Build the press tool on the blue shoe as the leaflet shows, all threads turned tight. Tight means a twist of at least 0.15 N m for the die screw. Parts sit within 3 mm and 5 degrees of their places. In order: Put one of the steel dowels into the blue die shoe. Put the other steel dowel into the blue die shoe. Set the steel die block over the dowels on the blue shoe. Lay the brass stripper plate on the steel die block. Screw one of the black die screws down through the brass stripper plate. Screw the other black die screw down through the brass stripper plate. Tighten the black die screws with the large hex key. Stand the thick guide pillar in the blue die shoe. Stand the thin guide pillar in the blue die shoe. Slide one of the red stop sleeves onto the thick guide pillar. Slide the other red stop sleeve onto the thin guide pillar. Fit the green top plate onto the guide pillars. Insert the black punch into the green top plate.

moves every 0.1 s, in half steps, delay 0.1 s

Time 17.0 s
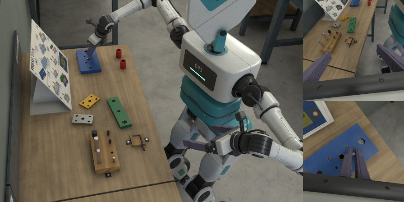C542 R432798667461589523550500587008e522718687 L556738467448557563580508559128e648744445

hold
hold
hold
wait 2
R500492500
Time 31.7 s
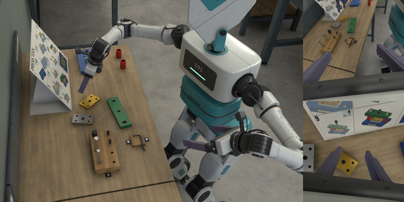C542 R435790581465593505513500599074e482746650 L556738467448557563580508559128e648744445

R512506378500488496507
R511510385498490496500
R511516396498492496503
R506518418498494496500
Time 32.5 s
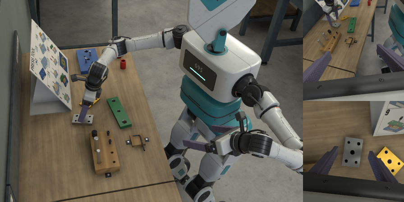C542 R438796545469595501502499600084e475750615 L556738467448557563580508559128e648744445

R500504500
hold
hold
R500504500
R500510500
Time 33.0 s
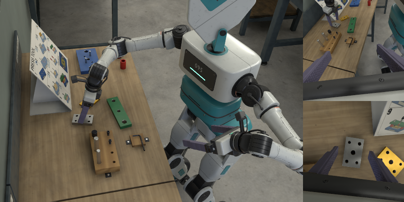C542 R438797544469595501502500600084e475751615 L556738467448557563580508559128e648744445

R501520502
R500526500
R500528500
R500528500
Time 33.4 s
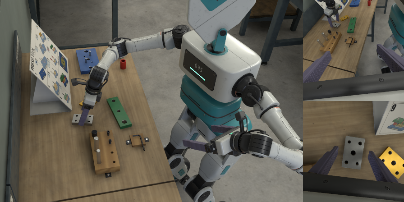C542 R438801544469595501502500600084e475752616 L556738467448557563580508559128e648744445

R500522500
R500514500
R500506500499502498500
hold
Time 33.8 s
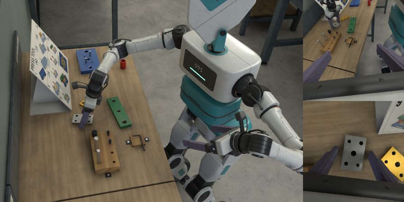C542 R438806544469595501502500600084e476754616 L556738467448557563580508559128e648744445

R502500499500500500500
R502500499500500500460
R500500500500500500460
R500500500500500500460
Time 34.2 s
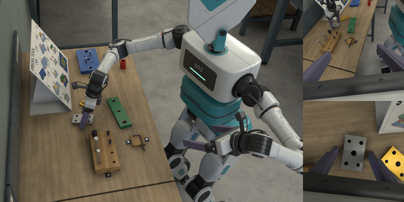C542 R438806544470595501503500600084e476754616 L556738467448557563580508559128e648744445

hold
R500500500500500500460
R500500500500500500490
R500500500500500500490
R500500500500500500490
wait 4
R500492500
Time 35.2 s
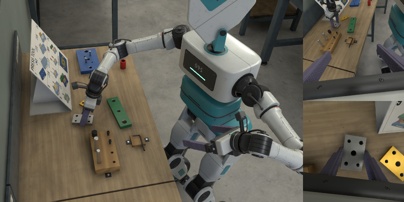C542 R438806544470595501503500600056e476754616 L556738467448557563580508559128e648744445

R500482500
R499466503
R499452512499504503500
R498446529499510503500
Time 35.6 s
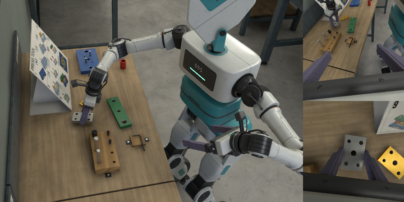C542 R438802545470595501503500600056e475753616 L555738467448557563580508559128e648744445

R496450548500516500500
R494462573500522500500e498476554
R493472589500528500500e501470570
R493478600500532500500e506468574
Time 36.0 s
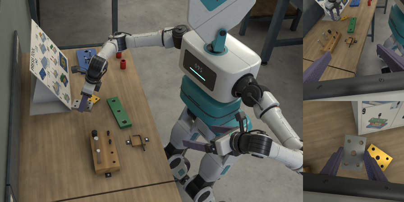C542 R437793558470595505517500599056e475749623 L555738466448557563580507559128e648744445

R493480604500534500500e511468576
R494480606502534499500e516476572
R494480606502534499500e520484568
R495480604500534500500e524486566
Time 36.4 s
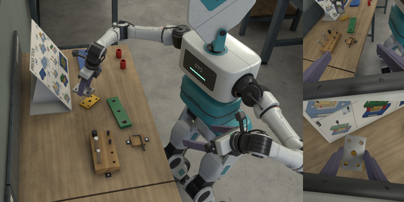C542 R436789581473595512541500591056e477743640 L555738467448557563580508559128e648744445

R493480604500534500500e527486563
R493484604503534501500e530488561
R494488606503534501500e530484555
R496490605502534499500
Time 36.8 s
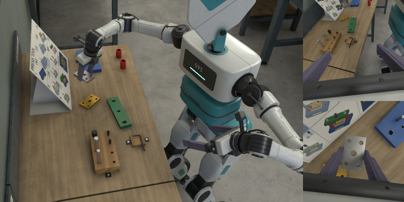C542 R434786604476595519563500577056e483740654 L555738467448557563580508559128e648743445

R495492604500534500500
R495492604500534500500
R496494605503534501500
R494494606503534501500
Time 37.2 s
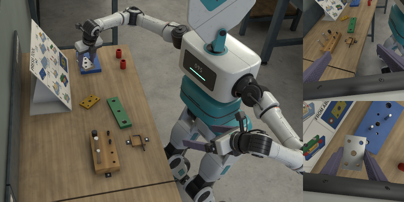C542 R433785627483596524581500558056e491736666 L555738467448557563580508559128e648744445

R494494602501534502500
R495498595500532500500
R496504588502528499500
R498508567503520501500
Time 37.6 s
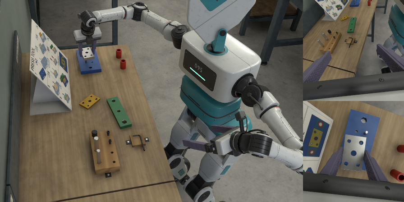C542 R432785649490595528593500536056e498734673 L556738467448557563580508559128e648744445

R499512545501514502500
R499512522500508500500
R500510509
R500504500
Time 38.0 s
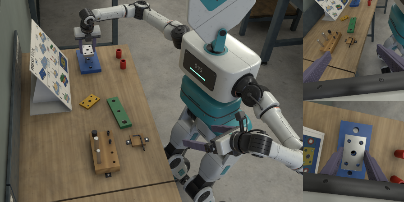C542 R431789658492595529596500527056e501733676 L555738467448557563580508559128e648744445

hold
R501496497
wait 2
R502496499
R502498499
R502502499
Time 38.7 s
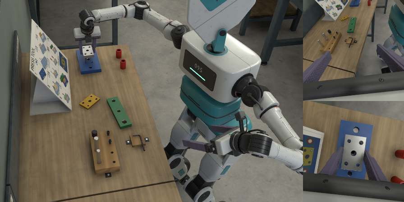C542 R431790658492595529596500527056e501733676 L555738467448557563580508559128e648744445

R502506499
R502508499
R502508499
R502506499
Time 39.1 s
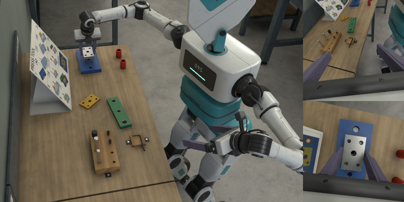C542 R431792658492595529596500527056e501733676 L555738467448557563580508559128e648744445

R502506499
R500506500
R500506500
R500508500
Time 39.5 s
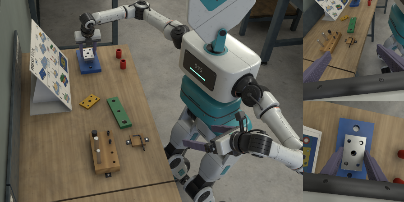C542 R431794658492595529596500527056e502733676 L555738467448557563580508559128e648744445

R502508499
R502506499
R502506499
R500508500
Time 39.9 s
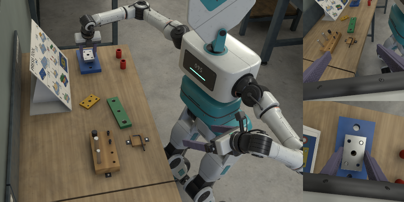C542 R431797658492595529596500527056e502733676 L555738467448557563580508559128e648744445

R500508500
R500506500
R501506497
R501506497
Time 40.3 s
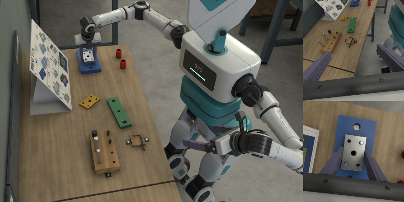C542 R431799658492595529596500527056e502733676 L555738467448557563580508559128e648744445

R500506500
R500506500
R500508500
R500498500
hold
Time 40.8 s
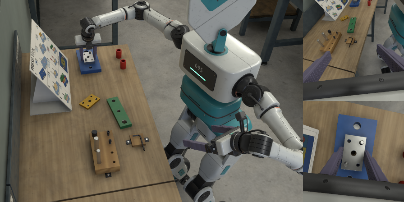C542 R431800658492595529596500527056e501733676 L556738466448557563580508559128e648744445

hold
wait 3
R500498500500500500512
R500502500
hold
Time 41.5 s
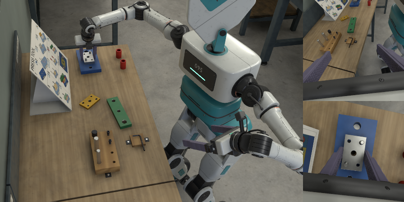C542 R431800658492595529596500527056e502733676 L556738467448557563580508559128e648744445

hold
hold
hold
R500492500
R502482499
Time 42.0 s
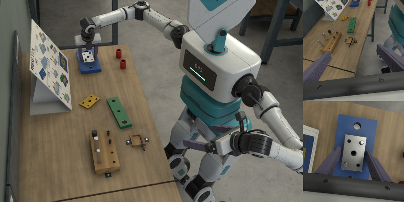C542 R431800658492595529596500527068e502733676 L556738467448557563580508559128e648744445

R500468496
R501460488500498500505
R505462467500492500500
R507468444500486500514
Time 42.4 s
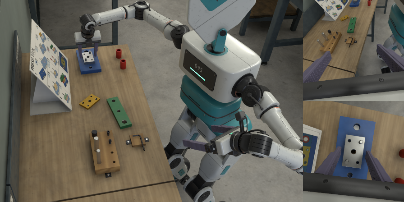C542 R432794657492595529596500528068e501733676 L556738467448557563580508559128e648744445

R511482415497480499500
R514494392497474497509
R517504380497470497500
R516508373497468497509
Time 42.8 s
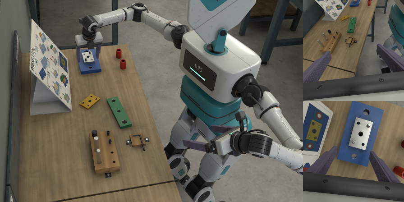C542 R434790639488596526591500542091e497735672 L556738467448557563580508559128e648744445

R518508373497468497500
R518508373497468497509
R518508373497468497500e455518432
R518508373497468497507e457514427
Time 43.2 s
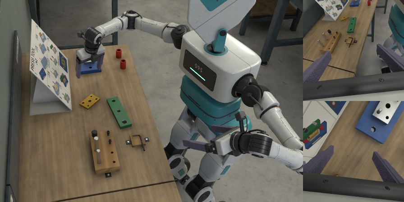C542 R438791611484597521578500563109e487741660 L556738467448557563580508559128e648744445

R517512380497470497500
R515516394497474497504
R511518418497480499500e480506448
R509522443498486501500
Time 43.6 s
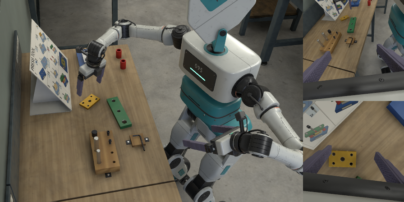C542 R442794585482597515562499579120e479744644 L556738467448557563580508559128e648744445

R505520469498492501500
R501518488
hold
hold
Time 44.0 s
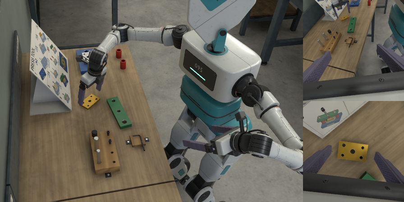C542 R443798577481597513556500583120e477745639 L556738467448557563580508559128e648743445

R500500500
hold
hold
R500506500
R500514500
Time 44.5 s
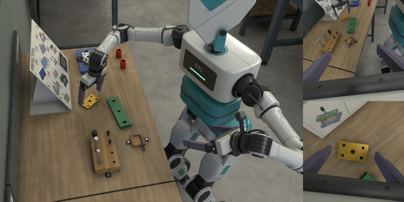C542 R443798577481597513556500583120e477746639 L556738467448557563580508559128e648743445

R500526500
R499532498
R501528497
R502520499
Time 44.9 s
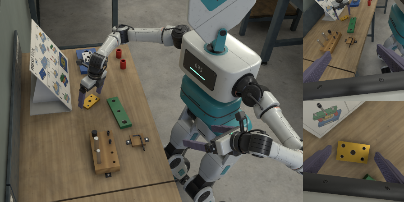C542 R443803577481597513556500583120e478747639 L556738467448557563580508559128e648744445

R500510500
hold
hold
R500500500499500498460
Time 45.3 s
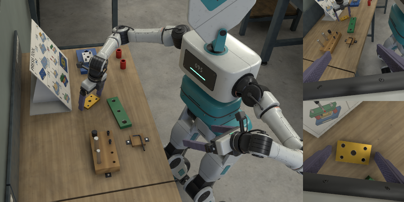C542 R443806577481597513556500583120e478748639 L556738467448557563580508559128e648743445

R500500500499500498460
R500500500500500500460
R500500500500500500460
R500500500500500500460
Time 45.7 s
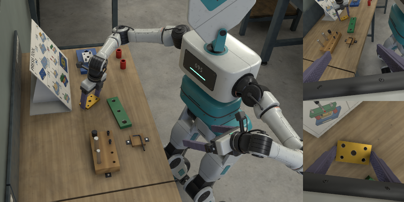C542 R443806576481597513556500583091e478748639 L556738467448557563580508559128e648743445

R500500500500500500490
R500500500500500500490
R500500500500500500490
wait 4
R500492500
R499482503
R498466510500498500500
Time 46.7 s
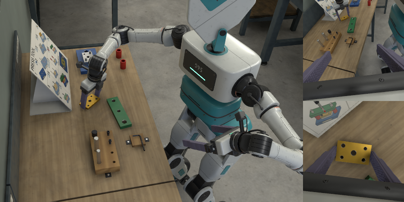C542 R443805577482597513556500583091e478748639 L555738467448557563580508559128e648744445

R498456523501492502500
R494450545501486502500
R490452569500480500500
R486460594499472498500
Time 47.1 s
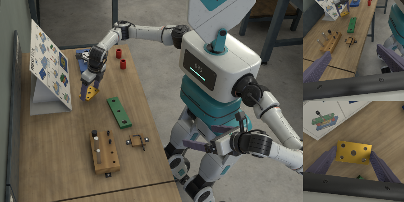C542 R442796584480597511550500587091e479745644 L556738466448557563580508559128e648743445

R483464611500466500500
R484468618500464500500
R485472619500464500500
R483476620503464501500
